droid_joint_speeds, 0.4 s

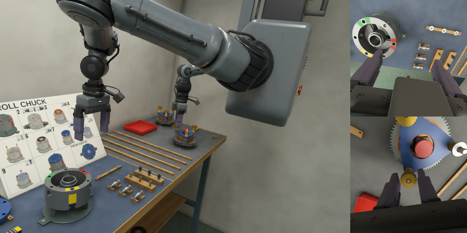R joints 84 58 -101 102 -75 -6 95, 452 -337 965, 0 0 -100, -63 78 0, 34. L joints 116 51 -124 113 -72 10 149, 447 293 1074, 0 0 -100, 0 -100 0, 94. Torso joints 590. Base. Camera -107 831 1376, 43 -86 -28, -87 -48 14

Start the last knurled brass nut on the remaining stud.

[0.28, 0.17, -0.11, 0.18, -0.10, 0.13, -0.37, 0.63, 0.01, 0.00, 0.00, 0.01, -0.01, 0.01, 0.00, 0.00, -0.005, 0.000, 0.000, 0.000]
